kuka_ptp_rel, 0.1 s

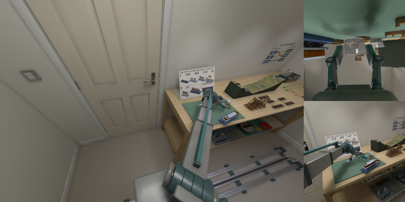R joints 44 85 131 120 -53 -63 77, 514 -671 55, -20 -79 -58, 97 -26 1, 54. Torso joints 603. Base. Camera 35 150 756, 69 -18 -70, -25 -97 0

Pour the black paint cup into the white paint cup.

PTP_REL {A1 -0.04, A2 -0.17, A3 -0.1, A4 -0.1, A5 -0.09, A6 0.08, A7 0.19}
GRIP(51.2)
